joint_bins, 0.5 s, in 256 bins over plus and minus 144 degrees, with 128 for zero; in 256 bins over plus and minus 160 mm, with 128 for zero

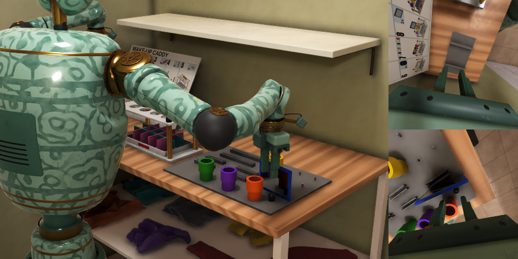R joints 121 121 -115 119 115 -112 74, 238 -549 93, 0 1 -100, -60 -80 -1, 36. L joints 101 38 -82 69 134 -126 -33, 589 287 227, -1 0 -100, -95 32 1, 27. Torso joints 315. Base. Camera -1055 -1008 685, 83 44 -33, 47 -88 -1

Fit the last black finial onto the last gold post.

129 129 127 126 127 129 126 83 128 128 128 128 128 128 128 62 128 128 128 128
